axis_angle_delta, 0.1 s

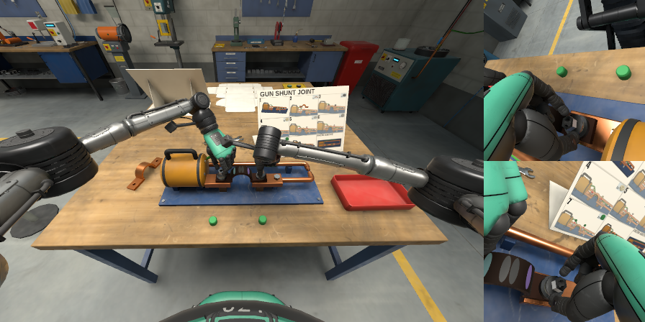R 479 -67 105, 0 0 -100, 96 -27 0, 14, tips 15 27 124, 15 67 125, 6 43 74, -10 40 66, -21 39 59. L 478 74 107, 0 0 -100, 73 68 0, 13, tips 15 -27 124, 15 -67 125, 7 -43 74, -10 -40 66, -21 -39 59. Base. Head 0 42. Camera 104 0 520, 71 0 -70, 0 -100 0

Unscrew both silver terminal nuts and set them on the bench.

right position: 0.0 0.0 0.0; rotation: -0.64 0.68 0.36 0.1; gripper: 0.9; thumb: 0.0 0.4 0.0; index: 0.0 -0.4 0.0; middle: 0.0 0.0 0.0; ring: 0.0 0.0 0.0; little: 0.0 0.0 0.0
left position: 0.0 0.0 0.0; rotation: 0.70 -0.42 0.58 0.1; gripper: 0.9; thumb: 0.0 -0.3 0.0; index: 0.0 0.4 0.0; middle: 0.0 0.0 0.0; ring: 0.0 0.0 0.0; little: 0.0 0.0 0.0
base: 0.0 0.0 0.0
